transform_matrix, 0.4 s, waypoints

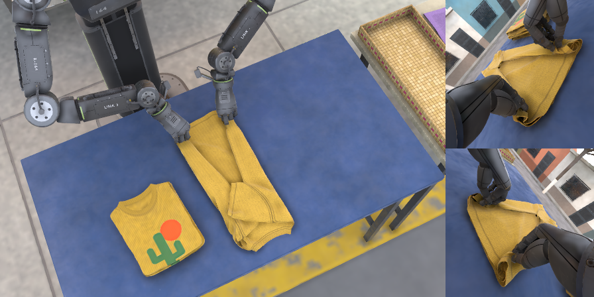R 427 -2 813, 2 2 -100, 91 42 2, 0, tips 12 32 105, 18 43 106, 4 44 105, -11 39 102, -23 39 92. L 432 140 800, 1 0 -100, -91 42 -1, 0, tips 10 -49 99, 17 -34 102, 3 -51 102, -10 -42 102, -24 -43 92. Base. Camera 1179 -230 2268, -40 19 -90, 51 86 -4
right matrix: -0.423 0.906 0.018 0.427 0.906 0.423 0.016 -0.002 0.007 0.023 -1.000 0.813; gripper: 0.000; thumb: 0.012 0.032 0.105; index: 0.018 0.043 0.106; middle: 0.004 0.044 0.105; ring: -0.011 0.039 0.102; little: -0.023 0.039 0.092
left matrix: -0.424 -0.906 0.006 0.432 -0.906 0.424 -0.005 0.140 0.002 -0.008 -1.000 0.800; gripper: 0.000; thumb: 0.010 -0.049 0.099; index: 0.017 -0.034 0.102; middle: 0.003 -0.051 0.102; ring: -0.010 -0.042 0.102; little: -0.024 -0.043 0.092
base: 0.000 0.000 0.000

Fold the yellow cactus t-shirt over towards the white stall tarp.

right matrix: -0.423 0.906 0.037 0.424 0.906 0.422 0.021 0.014 0.003 0.042 -0.999 0.838; thumb: 0.019 0.074 0.076; index: 0.015 0.019 0.092; middle: 0.004 0.031 0.098; ring: -0.011 0.038 0.102
left matrix: -0.424 -0.906 0.020 0.430 -0.906 0.423 -0.015 0.140 0.005 -0.025 -1.000 0.810; thumb: 0.019 -0.074 0.078; index: 0.014 -0.017 0.090; middle: 0.004 -0.043 0.100; little: -0.023 -0.043 0.092
